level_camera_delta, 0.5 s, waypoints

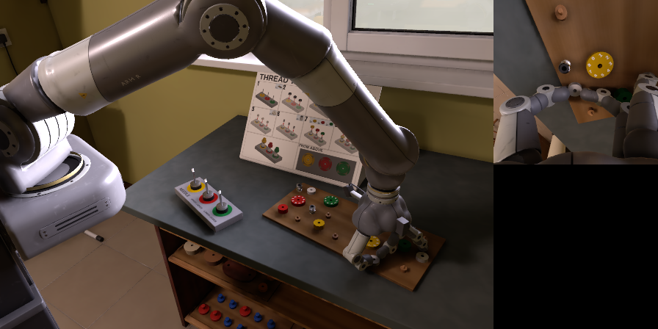R 231 629 597, 0 100 0, 89 0 46, 16, tips 0 -22 157, 30 113 167, 0 17 159, -30 115 165. Camera 1406, -5 51 86, 100 9 0

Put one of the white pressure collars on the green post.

R468445519500498500484t500502500i500503497m500497500r500496503
